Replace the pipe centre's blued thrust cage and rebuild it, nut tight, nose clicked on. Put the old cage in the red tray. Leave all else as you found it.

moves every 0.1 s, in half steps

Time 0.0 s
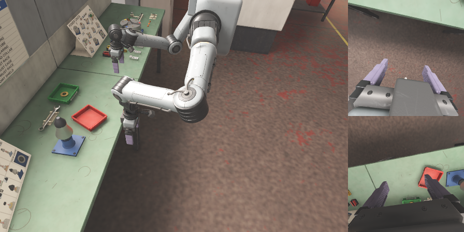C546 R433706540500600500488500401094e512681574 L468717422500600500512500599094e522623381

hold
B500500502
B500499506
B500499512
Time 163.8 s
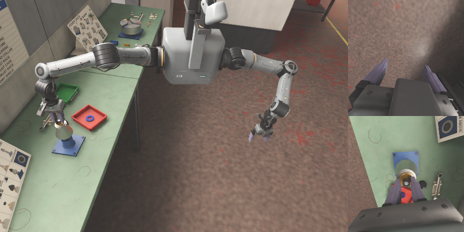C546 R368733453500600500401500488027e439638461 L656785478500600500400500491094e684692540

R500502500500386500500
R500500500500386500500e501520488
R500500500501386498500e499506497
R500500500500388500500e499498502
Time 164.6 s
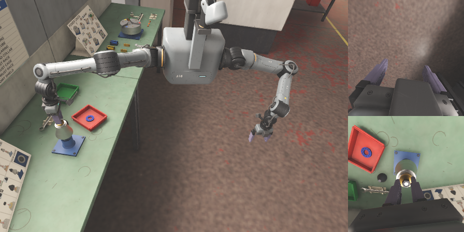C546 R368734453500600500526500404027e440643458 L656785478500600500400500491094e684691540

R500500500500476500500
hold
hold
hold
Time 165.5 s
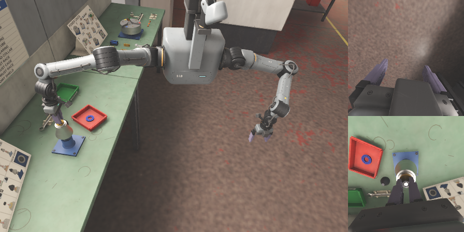C546 R368734452500600500490500401018e440640460 L656785478500600500400500491094e684691540

R499500502500614500500
R499500502500614500500e492466526
R499500502500614500500
R501500503500614500500
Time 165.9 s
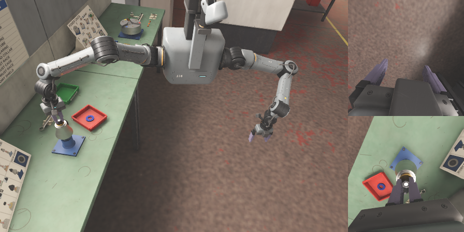C546 R368734452500600500417500444018e438632465 L656785477500600500400500491094e684691540

R501500503500614500500
R501500503500614500500e488470535
R501500503500614500500
R502500504500614500500
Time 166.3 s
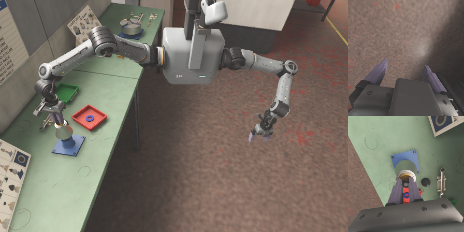C546 R368734452500600500404500527018e435627472 L656785477500600500400500491094e684691540

R502500504500614500500
R502500504500616500500e481478538
R503500502501614498500
R503500502501614498500
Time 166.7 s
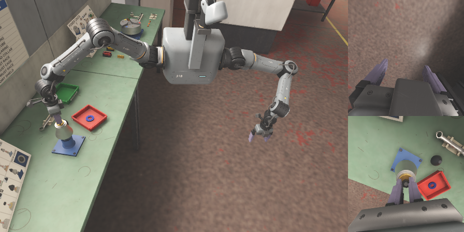C546 R368734452500600500459500591018e432622480 L656785478500600500400500491094e684691540

R503500502500614500500
R503500502500614500500
R504500501498614499500
R504500501498614499500e488496521
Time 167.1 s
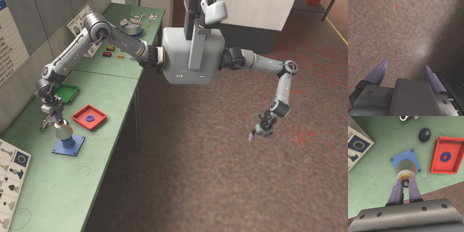C546 R368734453499600500544500590018e428620487 L655785478500600500400500491094e684691540

R504500501499614497500e499500502
R504500501499614497500e501500498
R503500499500614500500e498500503
R503500499500612500500e497500505
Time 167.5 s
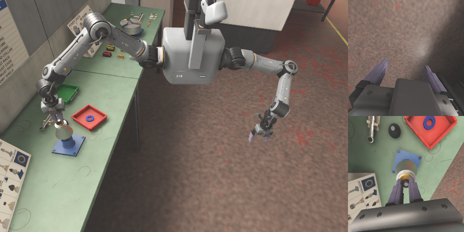C546 R368734453499600500594500535018e427620488 L656785478500600500400500491094e684691540

R503500499498606499510e498500503
R503500499498566499509
R501500498500522500500
hold
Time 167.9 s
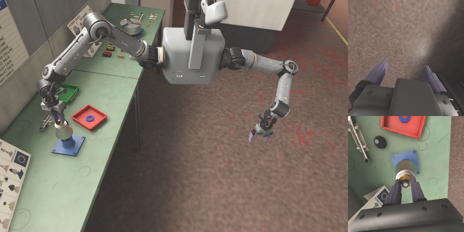C546 R368734453500600500599500484027e427620488 L656785478500600500400500491094e684691540

R498500499500490500500
R500500500500450500500
R500500500500408500500
R500500500500390500500
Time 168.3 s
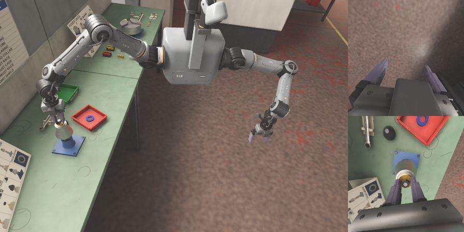C546 R368734453500600500598500520027e429620485 L656785478500600500400500491094e684691540

R498500499500386500500
R500500500500386500500
R500500500500386500500
R500500500501386498500
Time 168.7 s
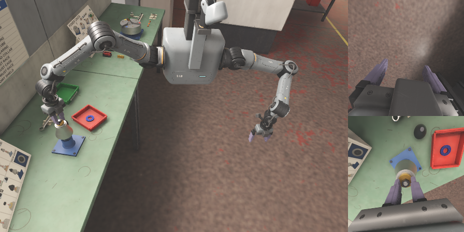C546 R368734453500600500537500593027e434624477 L656785478500600500400500491094e684692540

R500500500501386498500
R500500500498386499500
R500500500498386499500
R500500500500386500500
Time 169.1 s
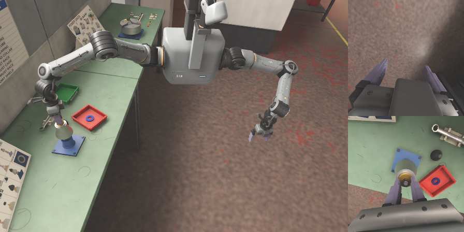C546 R368734453500600500452500588027e437629469 L656785478500600500400500491094e684692540

R500500500500388500500
R500500500500388500500e506524477
R500500500500386500500
R500500500500386500500
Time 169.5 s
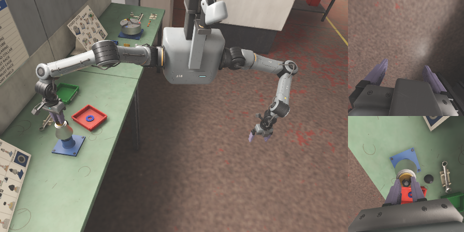C546 R368734453499600500402499521027e439635463 L656785478500600500400500491094e684691540

R500500500500386500500
R500500500501386498500
R499500502501386498500
R499500502498386499500e498512496
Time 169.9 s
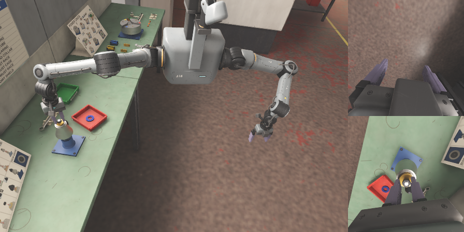C546 R368734453500600500415500447027e440643458 L656785478500600500400500491094e684692540

R500500500498386499500e497494505
R500500500500386500500e499498502
R500500500500386500500e500500500
R500500500500386500500e498502499
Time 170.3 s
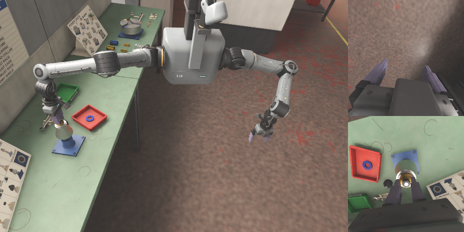C546 R368734453500600500486500401027e440643458 L656785478500600500400500491094e684692540

R500500500500394500473e498502499
R500502500500434500500
hold
hold
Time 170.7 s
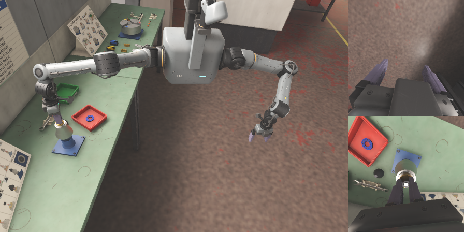C546 R368734453500600499536499407019e440644458 L656785478500600500400500491094e684692540

R500500500502500501500
hold
hold
hold
R500500500500548500500
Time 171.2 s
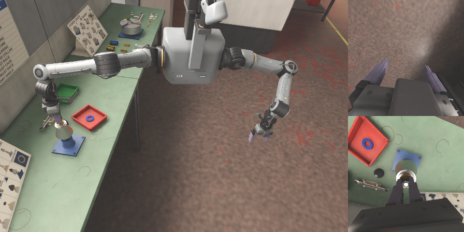C546 R368734453500600500536500407018e440644457 L656785478500600500400500491094e684691540

R500500500500598500500e494468520
R500500500500614500500
R499500502500614500500
R499500502500614500500
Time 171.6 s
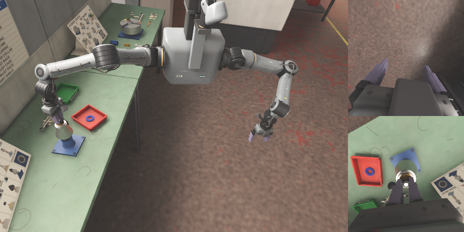C546 R368734452500600500458500409018e439637462 L656785478500600500400500491094e684691540

R499500502500614500500e492464529
R501500503500614500500
R501500503500614500500
R501500503500614500500
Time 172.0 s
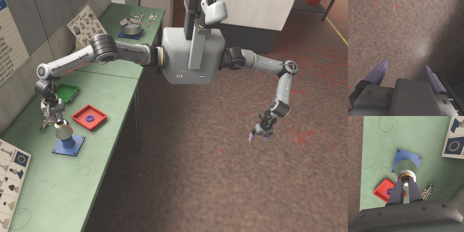C546 R368734452500600500404500473018e437631468 L656785477500600500400500491094e684691540

R501500503500614500500
R501500503500614500500e488470535
R502500504500614500500
R502500504500614500500
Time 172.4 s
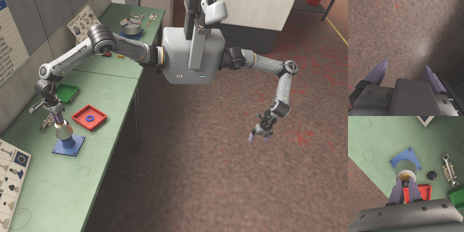C546 R368734452500600500418500557018e434625475 L656785477500600500400500491094e684691540

R503500502500614500500
R503500502500614500500e482482541 L502500501
R503500502501614498500
R503500502501614498500
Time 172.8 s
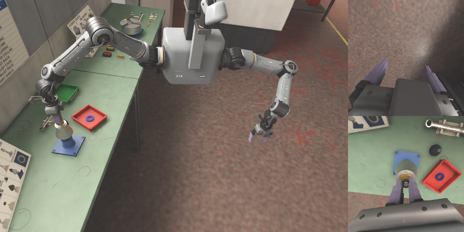C546 R368734452499600500490500600018e430621483 L656785477500600500400500491094e684692540

R503500502500614500500
R504500501500614500500e486494524
R504500501499614497500e493498510
R503500499498614499500e499500502
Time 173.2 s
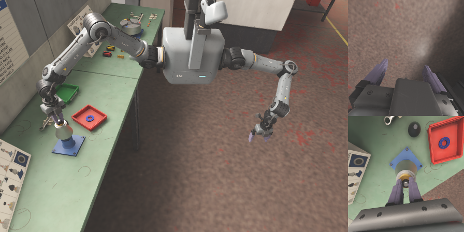C546 R368734453500600500570500571018e427620488 L656785478500600500400500491094e684691540

R503500499500614500500e500500500
R503500499500614500500e500500500
R503500499500606500510
R503500499500564500509
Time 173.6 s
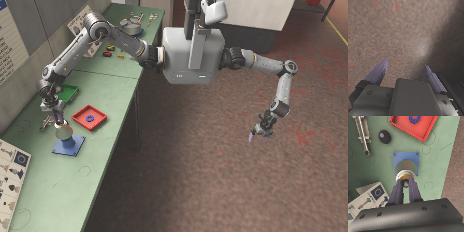C546 R368734453500600500600500494018e426620489 L656785477500600500400500491094e684692540

R503500499500522500500
hold
hold
hold
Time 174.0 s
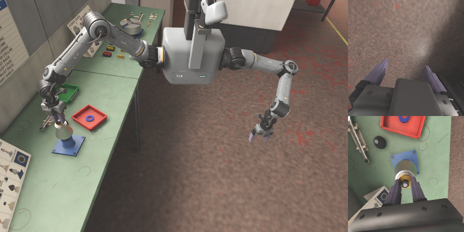C546 R369734453500600500599500484027e426620490 L656785478500600500400500491094e684692540

R497500501500490500500
R498500499498450499500
R498500499498408499500
R498498499500390500500
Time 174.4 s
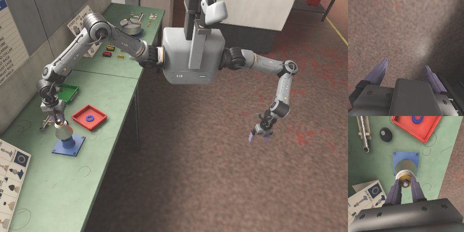C546 R368734453500600500599500510027e428620487 L656785478500600500400500491094e684692540

R500500500500386500500
R500500500500386500500
R502500501500388500500
R500500500500386500500
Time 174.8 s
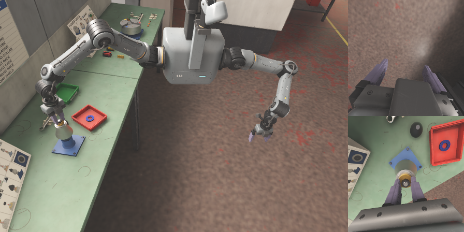C546 R368734453500600500547500588027e432623478 L656785478500600500400500491094e684692540

R500500500500386500500
R500500500500386500500
R500500500498386499500
R500500500498386499500
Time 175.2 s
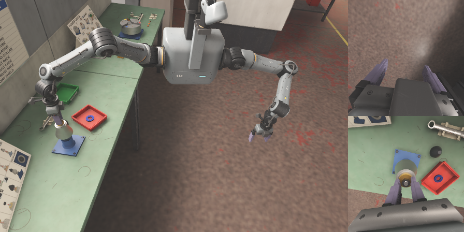C546 R368734453500600500463500593027e436628470 L656785478500600500400500491094e684692540

R500500500500386500500
R500500500500386500500
R499500502500386500500
R499500502500388500500
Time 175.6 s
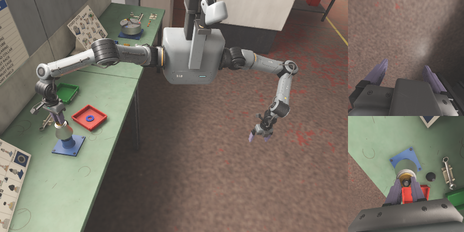C546 R368734453500600500409500541027e439635463 L656785478500600500400500491094e684692540

R500500500500386500500e504528481
R500500500501386498500
R500500500500386500500
R500500500500386500500e503524485
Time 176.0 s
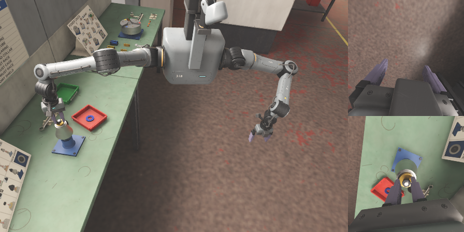C546 R368734453499600500415500447027e440642458 L656785478500600500400500491094e684692540

R500502500501386498500e498510496
R500500500501386498500e496500502
R500500500498386499500e498496503
R500500500498386499500e498502499
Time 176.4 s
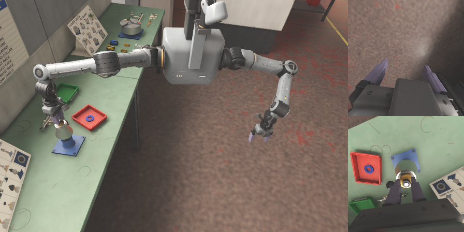C546 R368734453500600500486500401027e440643458 L656785478500600500400500491094e684691540

R500500500500394500473e500500500
R500500500500434500500
R500500500500478500500
hold
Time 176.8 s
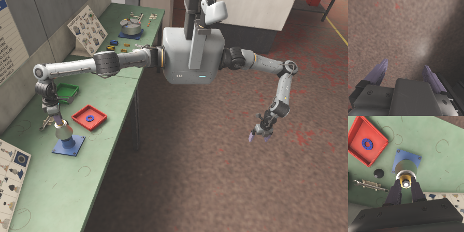C546 R368734453500600500536500407021e440644458 L656785478500600500400500491094e684692540

hold
hold
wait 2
R500500500500548500500e498480511
R500500500500596500500
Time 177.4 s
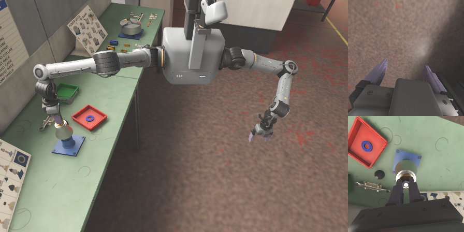C546 R368734453500600500522500402018e440642459 L656785478500600500400500491094e684691540

R500500500500612500500
R499500502500614500500e493466524
R499500502500614500500
R499500502500614500500
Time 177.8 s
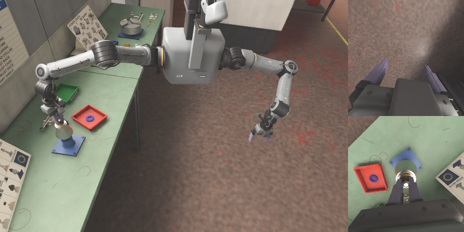C546 R368734452500600500440500420018e438635464 L656785477500600500400500491094e684692540

R501500503500614500500e491468530
R501500503500614500500
R501500503500614500500
R501500503500614500500e486472534
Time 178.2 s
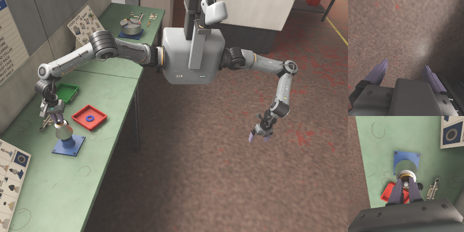C546 R368734452500600500400500494018e436629470 L656785477500600500400500491094e684691540

R501500503500616500500
R502500504500616500500
R502500504500614500500
R503502502501614498500e481480538
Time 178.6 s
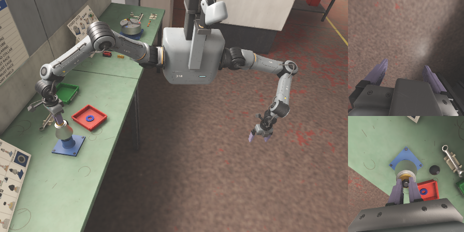C546 R368734452499600500432500573018e433624477 L656785477500600500400500491094e684691540

R503502502501614498500
R503502502500614500500
R503502502500614500500
R503502502498614499500
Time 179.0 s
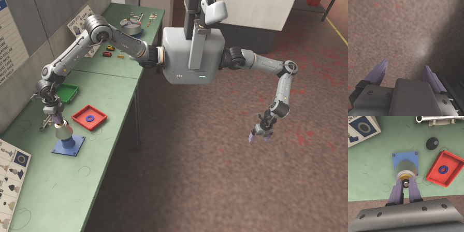C546 R368734453499600500502500600018e428621485 L656785477500600500400500491094e684692540

R504500501498614499500e488498521
R504500501499614497500e495500507
R503500499501614498500e501500498
R503500499500614500500e500500500
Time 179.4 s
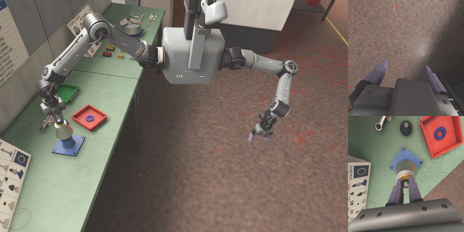C546 R368735453500600500584500554018e427620488 L656785478500600500400500491094e684691540

R503500499500612500500e499500502
R503500499500604500510e500500500
R503500499498566499509
hold
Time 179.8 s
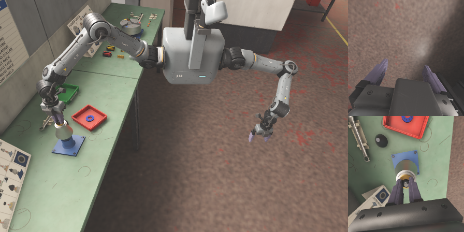C546 R368735453500600500599500486018e427620489 L656785478500600500400500491094e684692540

R501500498500502500500
hold
hold
R497500501500492500500
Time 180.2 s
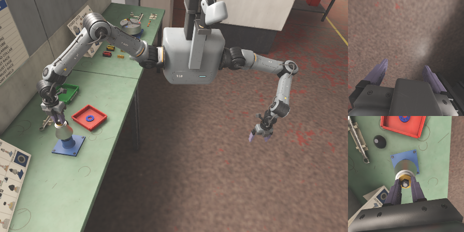C546 R369735453500600500599500485027e427620489 L656785478500600500400500491094e684692540

R499500502500454500500
R500500500500412500500
R501500498500394500500
R500500500500390500500
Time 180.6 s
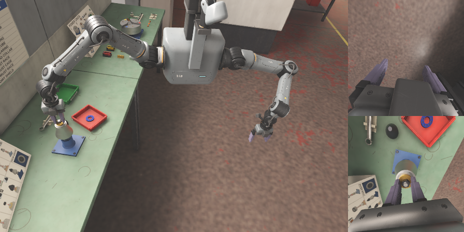C546 R368735453500600500592500539027e430621483 L656785478500600500400500491094e684692540

R500500500500390500500
R500500500500392500500
R500500500498392499500
R500500500501390498500
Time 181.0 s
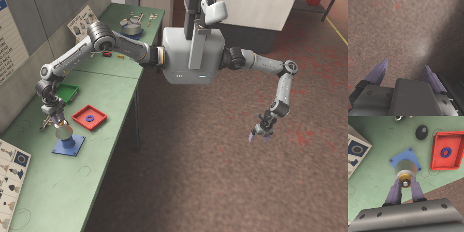C546 R368735453500600500533500594027e434625476 L656785478500600500400500491094e684692540

R500500500500390500500
R500500500500390500500
R500500500500392500500
R500500500498392499500
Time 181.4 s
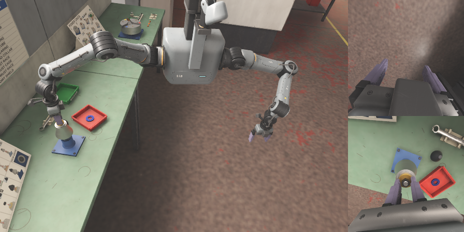C546 R368735453500600500451500587027e437630468 L656785478500600500400500491094e684692540

R500500500500390500500
R500500500500390500500
R500500500500392500500
R499500502500392500500e502526482
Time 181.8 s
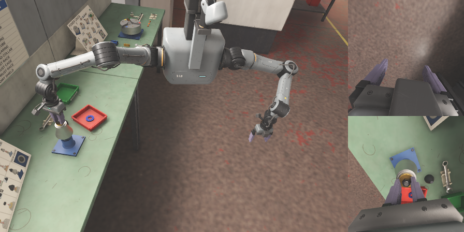C546 R368735453499600500403499522027e439637462 L656785478500600500400500491094e684692540

R500500500501390498500
R500500500501390498500
R500502500500392500500e503526485
R500502500498400499473e501508496
